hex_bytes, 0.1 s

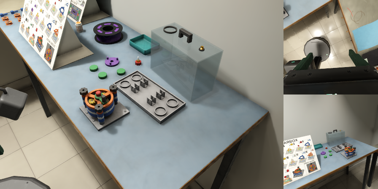R -225 320 159, 0 100 0, 30 0 -95, 110. Base. Camera 567, -1 68 73, 100 1 0

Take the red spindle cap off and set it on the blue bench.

81180080680080080000091A800800
